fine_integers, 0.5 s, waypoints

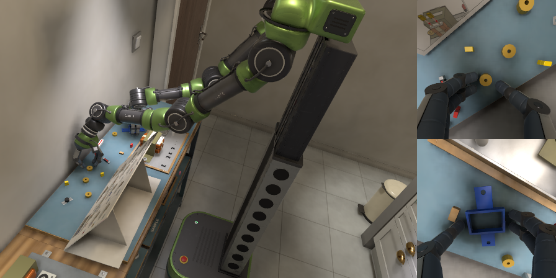R 598 -83 38, 0 0 -100, -53 85 0, 72, tips 0 -45 146, 12 44 147, -12 44 147. L 646 245 59, -10 9 -99, 64 77 0, 28, tips 0 23 145, 12 -22 147, -12 -22 147. Base. Camera 135 1051 1021, 6 -78 -62, -95 -23 21
59751,-8296,3794,-8621,30163,23,7205,0,-4493,14573,1151,4424,14691,-1152,4418,14700,64561,24495,5912,-10328,-28305,-696,2839,0,2322,14509,1152,-2222,14659,-1151,-2233,14670,0,0,0

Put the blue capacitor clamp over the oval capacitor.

59758,-8310,3567,-8769,30133,19,5423,0,-4098,14574,1152,3962,14686,-1151,4004,14697,64555,24487,5915,-10286,-28340,-702,2840,0,2328,14505,1152,-2214,14651,-1151,-2242,14665,-11,15,0
